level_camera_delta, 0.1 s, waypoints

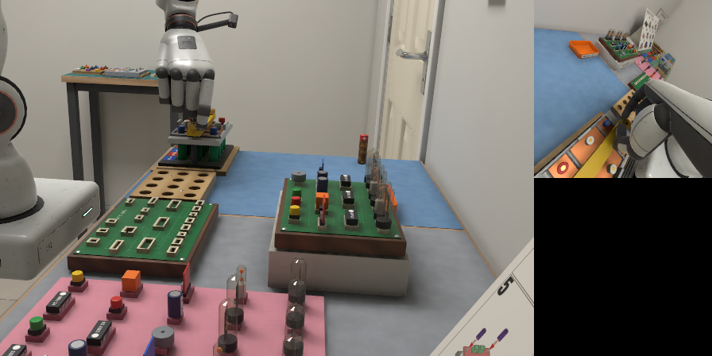R -128 250 1084, 1 100 0, 24 0 -97, 6, tips 25 48 154, 25 86 157, 9 64 89, -14 61 79, -31 59 72. Base. Camera 338, 1 31 95, 100 -4 0

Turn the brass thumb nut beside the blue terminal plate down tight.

R498502500500502500499t500500500m500499501r500500500l501500500 B500500500
